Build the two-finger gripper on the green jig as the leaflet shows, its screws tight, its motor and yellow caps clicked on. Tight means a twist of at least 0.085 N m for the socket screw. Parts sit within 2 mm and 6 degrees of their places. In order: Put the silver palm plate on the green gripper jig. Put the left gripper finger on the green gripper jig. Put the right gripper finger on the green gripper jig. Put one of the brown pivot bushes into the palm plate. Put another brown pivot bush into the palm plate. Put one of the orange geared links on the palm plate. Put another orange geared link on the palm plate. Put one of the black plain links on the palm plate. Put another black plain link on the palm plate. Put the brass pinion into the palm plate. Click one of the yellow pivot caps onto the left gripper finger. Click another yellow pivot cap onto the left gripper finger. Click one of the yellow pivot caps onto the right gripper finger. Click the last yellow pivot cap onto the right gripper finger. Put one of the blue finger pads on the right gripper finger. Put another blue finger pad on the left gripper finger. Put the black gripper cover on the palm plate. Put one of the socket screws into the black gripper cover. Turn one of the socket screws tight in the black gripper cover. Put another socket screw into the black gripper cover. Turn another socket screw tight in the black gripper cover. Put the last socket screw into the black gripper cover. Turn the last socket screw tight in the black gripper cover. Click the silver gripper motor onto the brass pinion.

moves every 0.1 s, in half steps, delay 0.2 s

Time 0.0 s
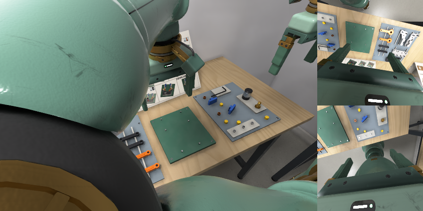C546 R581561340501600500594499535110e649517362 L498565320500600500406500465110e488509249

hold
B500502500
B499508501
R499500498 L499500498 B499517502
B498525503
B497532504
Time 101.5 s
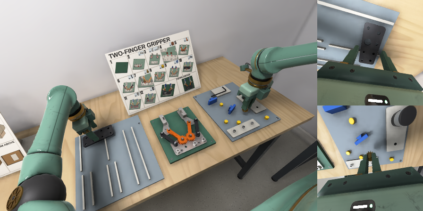C546 R574621357501600501589499546011e645550339 L418628341510599504460500592064e430578269

R394490441499492503500
R394490441499490503500
R392490440498490501500
R390490441500490500500
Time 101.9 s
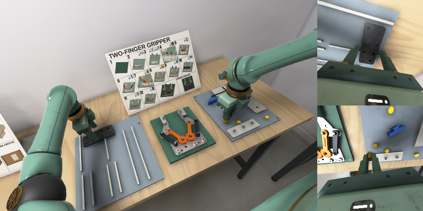C546 R552619344501600500586499551011e625545347 L418628341510599504460500592064e430578269

R392490442501492502500
R392492442499492503500
R397498443499492503500
R411512452501492502500
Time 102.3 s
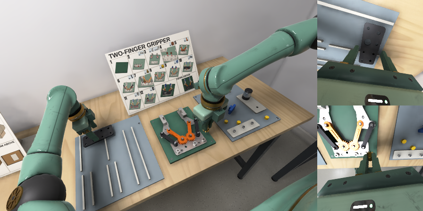C546 R529618332501600500582499557011e599541349 L418628341510599504460500592064e430578269

R436526465501494502500
R465532482
R489526494
R500514500
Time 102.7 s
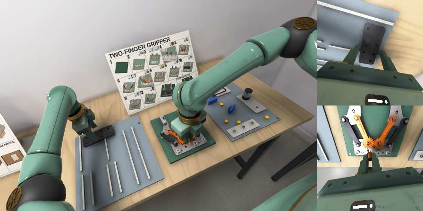C546 R512621323501600500579499561011e579543346 L418628341510599504460500592064e430578269

R500504500
R500500500
hold
hold
hold
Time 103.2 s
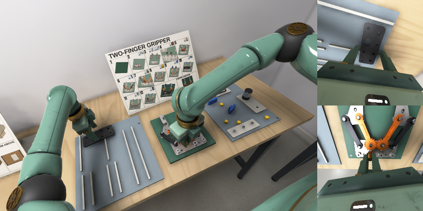C546 R512624323500600500579500561011e577546345 L418628341510599504460500592064e430578269

hold
R502502499500494500500
R504504498500490500500
R501508497
R501512497
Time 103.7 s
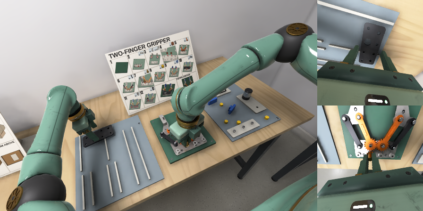C546 R512625323500600500577500563011e577546346 L418628341510599504460500592064e430578269

hold
hold
hold
R500504500
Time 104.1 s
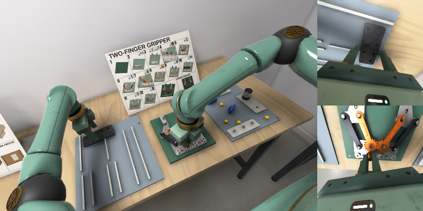C546 R512627322500600500576500565011e577548346 L418628341510599504460500592064e430578269

R500508500
R500506500
R502502499
hold
hold
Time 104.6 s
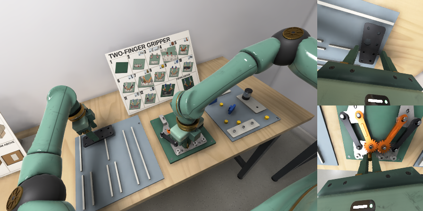C546 R512628322500600500576500565011e577549346 L418628341510599504460500592064e430578269

R502500499500500500514
R502500499500500500507
hold
hold
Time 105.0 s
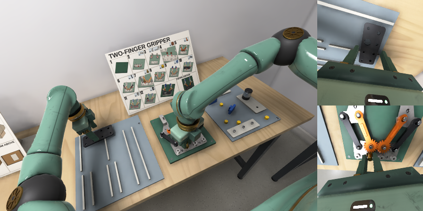C546 R512628322500600500576500565025e577549346 L418628341510599504460500592064e430578269

hold
hold
hold
hold
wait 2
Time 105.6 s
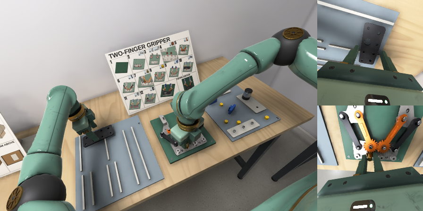C546 R512628322500600500576500565018e577549346 L418628341510599504460500592064e430578269

R499482498
R499462498
R502440499
R510432503
R534444510500502500500
